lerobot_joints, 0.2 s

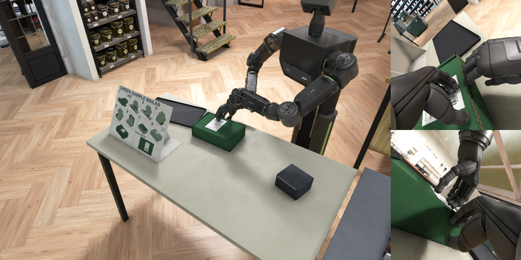R joints -14 48 -44 115 110 49 -73, 407 -215 53, 67 1 -74, 74 1 67, 23, tips 13 21 104, 18 56 105, 4 57 105, -10 57 102, -24 59 92. L joints 57 1 -86 84 39 -62 35, 435 -170 89, -5 7 -100, -62 78 9, 43, tips 13 -11 105, 18 -67 105, 4 -67 105, -11 -68 102, -23 -70 92. Torso joints 802. Base. Camera 1142 898 1023, -34 -71 -62, -88 47 -5
{"right_j1.pos": -13.5, "right_j2.pos": 48.4, "right_j3.pos": -43.5, "right_j4.pos": 114.8, "right_j5.pos": 110.5, "right_j6.pos": 49.1, "right_j7.pos": -73.5, "right_grip.pos": 28, "right_thumb_x.pos": 12.8, "right_thumb_y.pos": 21.2, "right_thumb_z.pos": 103.9, "right_index_x.pos": 17.9, "right_index_y.pos": 56.1, "right_index_z.pos": 105.0, "right_middle_x.pos": 3.6, "right_middle_y.pos": 56.6, "right_middle_z.pos": 105.0, "right_ring_x.pos": -10.4, "right_ring_y.pos": 57.4, "right_ring_z.pos": 102.0, "right_little_x.pos": -23.5, "right_little_y.pos": 59.1, "right_little_z.pos": 91.5, "left_j1.pos": 56.8, "left_j2.pos": 1.1, "left_j3.pos": -86.4, "left_j4.pos": 83.9, "left_j5.pos": 38.9, "left_j6.pos": -61.9, "left_j7.pos": 34.9, "left_grip.pos": 54, "left_thumb_x.pos": 12.5, "left_thumb_y.pos": -11.2, "left_thumb_z.pos": 104.5, "left_index_x.pos": 17.6, "left_index_y.pos": -67.4, "left_index_z.pos": 105.0, "left_middle_x.pos": 3.8, "left_middle_y.pos": -67.1, "left_middle_z.pos": 105.2, "left_ring_x.pos": -10.5, "left_ring_y.pos": -68.0, "left_ring_z.pos": 102.1, "left_little_x.pos": -22.7, "left_little_y.pos": -70.1, "left_little_z.pos": 91.6, "t1.pos": 801.8, "forward.pos": 0.0, "left.pos": 0.0, "turn_left.pos": 0.0}

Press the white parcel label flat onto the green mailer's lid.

{"right_j1.pos": -13.7, "right_j2.pos": 48.6, "right_j3.pos": -43.5, "right_j4.pos": 115.2, "right_j5.pos": 110.6, "right_j6.pos": 49.2, "right_j7.pos": -73.7, "right_grip.pos": 28, "right_thumb_x.pos": 12.7, "right_thumb_y.pos": 21.3, "right_thumb_z.pos": 103.9, "right_index_x.pos": 18.0, "right_index_y.pos": 55.7, "right_index_z.pos": 105.2, "right_middle_x.pos": 3.7, "right_middle_y.pos": 56.1, "right_middle_z.pos": 105.0, "right_ring_x.pos": -10.4, "right_ring_y.pos": 57.4, "right_ring_z.pos": 102.0, "right_little_x.pos": -23.5, "right_little_y.pos": 59.1, "right_little_z.pos": 91.5, "left_j1.pos": 56.8, "left_j2.pos": 1.1, "left_j3.pos": -86.4, "left_j4.pos": 83.9, "left_j5.pos": 39.1, "left_j6.pos": -61.9, "left_j7.pos": 34.8, "left_grip.pos": 54, "left_thumb_x.pos": 12.7, "left_thumb_y.pos": -11.5, "left_thumb_z.pos": 104.4, "left_index_x.pos": 17.6, "left_index_y.pos": -67.2, "left_index_z.pos": 105.0, "left_middle_x.pos": 2.9, "left_middle_y.pos": -68.0, "left_middle_z.pos": 105.2, "left_ring_x.pos": -10.5, "left_ring_y.pos": -67.9, "left_ring_z.pos": 102.1, "left_little_x.pos": -22.7, "left_little_y.pos": -70.1, "left_little_z.pos": 91.6, "t1.pos": 801.7, "forward.pos": 0.0, "left.pos": 0.0, "turn_left.pos": 0.0}
